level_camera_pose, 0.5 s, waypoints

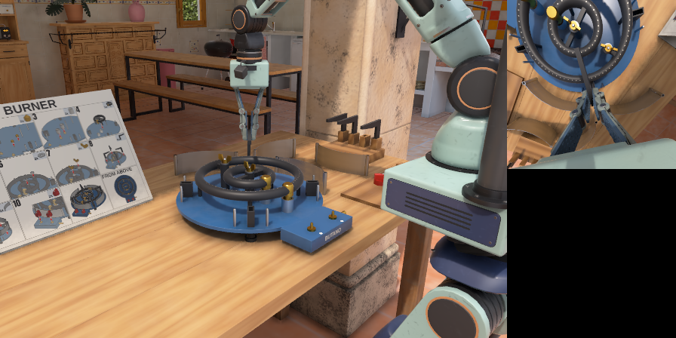R -11 307 1128, 0 100 1, -100 0 -3, 8. Base. Camera 462, 0 34 94, 100 0 0
R497577532500600501400500497008 B500500500

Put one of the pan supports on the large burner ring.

R497584532500600500400500497021
